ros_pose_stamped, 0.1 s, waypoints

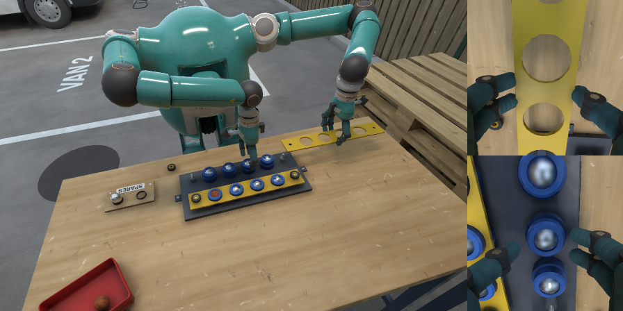R 368 84 914, 0 -1 -100, -100 1 0, 48, tips 0 -33 146, 12 32 147, -12 32 147. L 366 380 937, -2 1 -100, 100 0 -2, 52, tips 0 34 146, 12 -35 146, -12 -34 145. Base. Camera 924 -73 1493, -70 14 -70, 24 97 -5
right_pose: {position: {x: 0.3683, y: 0.0839, z: 0.9142}, orientation: {x: 0.704, y: -0.710, z: 0.005, w: 0.003}}
right_gripper: {position: 0.0483}
right_thumb: {thumb_x: 0.0000, thumb_y: -0.0331, thumb_z: 0.1457}
right_index: {index_x: 0.0115, index_y: 0.0324, index_z: 0.1472}
right_middle: {middle_x: -0.0115, middle_y: 0.0322, middle_z: 0.1467}
left_pose: {position: {x: 0.3659, y: 0.3799, z: 0.9373}, orientation: {x: -0.708, y: -0.706, z: 0.006, w: 0.011}}
left_gripper: {position: 0.0518}
left_thumb: {thumb_x: 0.0000, thumb_y: 0.0344, thumb_z: 0.1455}
left_index: {index_x: 0.0115, index_y: -0.0346, index_z: 0.1464}
left_middle: {middle_x: -0.0115, middle_y: -0.0344, middle_z: 0.1454}
base: {forward: 0.0000, left: 0.0000, turn_left: 0.000}

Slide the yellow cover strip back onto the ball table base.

right_pose: {position: {x: 0.3625, y: 0.0671, z: 0.9342}, orientation: {x: 0.702, y: -0.712, z: 0.002, w: 0.000}}
right_gripper: {position: 0.0383}
right_thumb: {thumb_x: 0.0000, thumb_y: -0.0285, thumb_z: 0.1457}
right_index: {index_x: 0.0115, index_y: 0.0264, index_z: 0.1472}
right_middle: {middle_x: -0.0115, middle_y: 0.0274, middle_z: 0.1467}
left_pose: {position: {x: 0.3659, y: 0.3318, z: 0.9373}, orientation: {x: -0.708, y: -0.706, z: 0.007, w: 0.009}}
left_gripper: {position: 0.0365}
left_thumb: {thumb_x: 0.0000, thumb_y: 0.0074, thumb_z: 0.1375}
left_index: {index_x: 0.0115, index_y: -0.0136, index_z: 0.1415}
left_middle: {middle_x: -0.0115, middle_y: -0.0123, middle_z: 0.1403}
base: {forward: 0.0000, left: 0.0001, turn_left: 0.000}
